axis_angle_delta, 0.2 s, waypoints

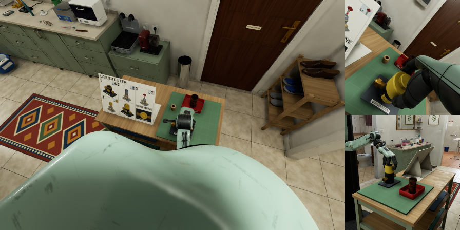R 426 251 1013, 0 1 -100, 91 42 0, 68, tips 20 12 149, 31 100 150, 8 100 150, -13 50 68. Camera 80 44 1800, 37 32 -87, 65 -76 0

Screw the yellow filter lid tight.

position: 0.0 0.0 0.1; rotation: -0.03 -0.02 -1.00 15.1; gripper: 5.3; thumb: 0.1 1.5 -0.1; index: -0.1 -0.9 0.0; middle: 0.0 -0.8 -0.1; ring: 0.0 0.1 -0.1
